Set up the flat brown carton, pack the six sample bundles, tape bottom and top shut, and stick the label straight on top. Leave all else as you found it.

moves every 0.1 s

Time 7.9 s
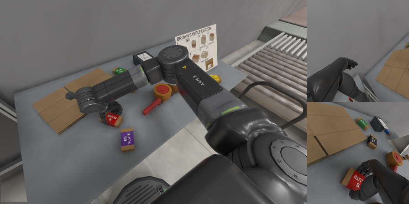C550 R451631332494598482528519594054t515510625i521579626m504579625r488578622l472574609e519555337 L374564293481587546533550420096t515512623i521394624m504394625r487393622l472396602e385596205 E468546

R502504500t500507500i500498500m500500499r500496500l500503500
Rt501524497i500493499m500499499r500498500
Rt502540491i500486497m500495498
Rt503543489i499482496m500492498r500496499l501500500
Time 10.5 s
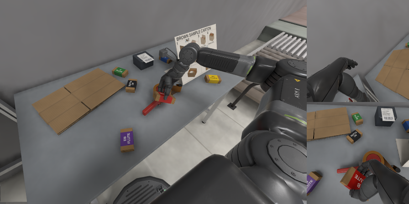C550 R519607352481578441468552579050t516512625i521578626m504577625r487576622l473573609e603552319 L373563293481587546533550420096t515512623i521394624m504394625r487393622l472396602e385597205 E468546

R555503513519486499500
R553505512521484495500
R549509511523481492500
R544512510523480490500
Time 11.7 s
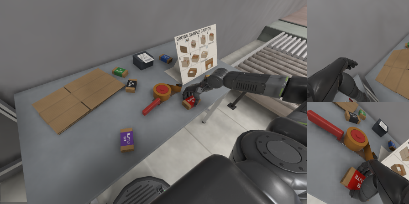C550 R559632364511598486438518576050t515512624i521577625m504577625r488576622l473573609e618549300 L373563293481587546533550420096t515512623i521394624m504394625r487393622l472396602e384597205 E468546

hold
hold
Rt499533493i500483497m500491498r500496499l500499500
Rt499511499i500494499m500497499r500499500
Rt500499500i500501500m500501500r500501500l500501500
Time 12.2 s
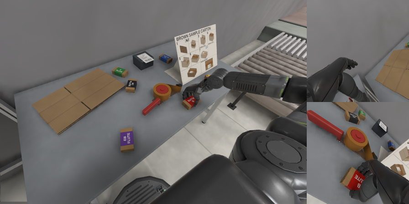C550 R559632364511598486438518577051t515511624i521578625m504577625r487576622l473573609e618549300 L373563293481587546533550420096t515512623i521394624m504394625r487393622l472396602e384597205 E468546

Rt500499500l500502500
Rt500499500i500502500m500502500r500502500l500503500
Rt500499500i500502500m500503500r500503500l500503500
Rt500496499i500506500m500506500r500507500l500507500
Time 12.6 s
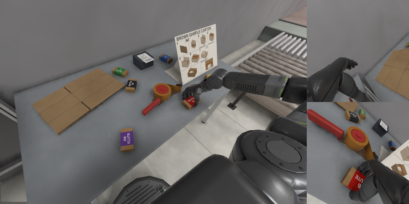C550 R559633363511598485438519576057t515508624i521580625m504580625r487579622l473576609e618549300 L373563293481587546533550420096t515512623i521394624m504394625r487393622l472396602e384597205 E468546

Rt500493499i500511500m500511500r500511500l500513500
Rt500493500i500515500m500510500r500511500l500513499
Rt500497500i500514499
Ri500511499
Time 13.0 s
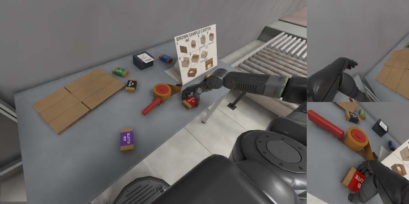C550 R559632364511598486438518576075t515502624i521594625m504591625r487590622l473590609e618549300 L373563293481587546533550420096t515512623i521394624m504394625r487393622l472396602e384597205 E468546

Rt500501500
Ri501504499
Ri501502499
hold
Ri500499500
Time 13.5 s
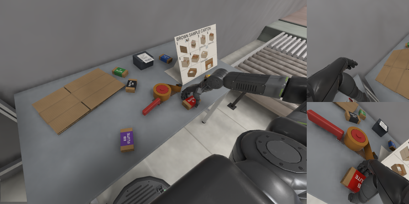C550 R559632364511598486438518576076t515502624i521597624m504591625r487591622l473590608e618549300 L373563293481587546533550420096t515512623i521394624m504394625r487393622l472396602e384597205 E468546

Ri500498501
R500497499t500498501i500500501m500503501r500503500l500502499
R500479499t500493500i500505500m500509500r500508500l500506498
R498461499t500494500i500504500m500507500e507500489
R489457493500498499500i500501500
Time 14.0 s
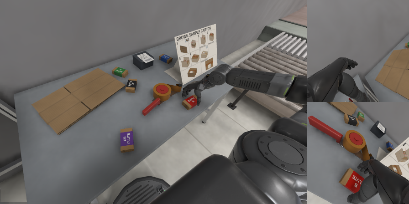C550 R559625363511598485438519576087t515497624i521600625m504598625r487597622l473596607e619549297 L373563293481587546533550420096t515512623i521394624m504394625r487393622l472396602e384597205 E468546

R480464486499494498500i500498501l500503499
R467480477498488496500
R456493471497483495500
R452500467496479495500
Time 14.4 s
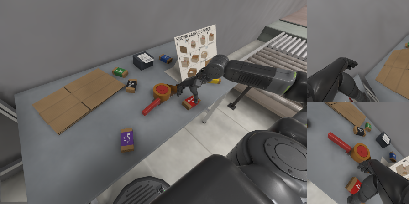C550 R546615355519597486428523565087t515496624i521599626m504598625r487598622l473598606e617550301 L373564293481587546533550420096t515512623i521394624m504394625r487393622l472396602e384597205 E468546

R452500467497477496500
R452500466497477497500
R453500466498477497500
R453500465499478498500
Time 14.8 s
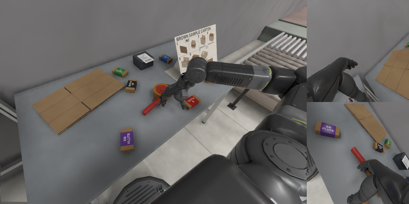C550 R527616340528595490412530537087t515496624i521598626m504598625r487598622l473598606e608552314 L373564293481587546533550420096t515512623i521394624m504394625r487393622l472396602e385597205 E468546

R454500466499479500500e467504532
R454500466499480502500e466503530
R454500466499481503500e463504529
R454500465499482504500
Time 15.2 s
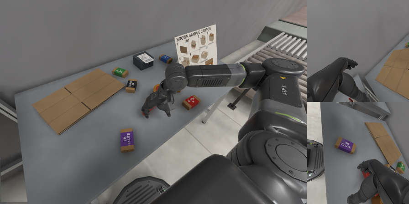C550 R507616326529596498405529509087t515496624i521598626m504598625r487598622l473598606e594554327 L373564293481587546533550420096t515512623i521394624m504394625r487393622l472396602e385597205 E468546

R454499466499483505500
R455499466499484506500
R455500466500486507500
R456500466500491505500e451507517
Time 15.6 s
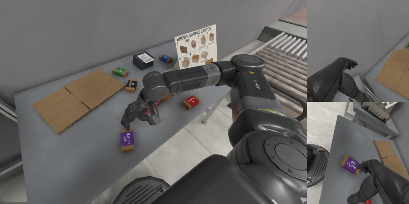C550 R488616312522598503404522485087t515496624i521598626m504598625r487598622l473598606e575558337 L373564293481587546533550420096t515512623i521394624m504394625r487393622l472396602e385597205 E468546

R459500469499496503500e449505514
R474499481
R491499493500500501500
hold
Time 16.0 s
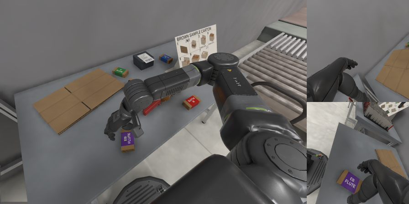C550 R476616303519598504404520482087t515496624i521598626m504598625r487599622l473598606e561560340 L374564293481587546533550420096t515512623i521394624m504394625r487393622l472396602e385597205 E468546

hold
hold
hold
R501512499t500506500i500496500m500494500r500495500l500495502
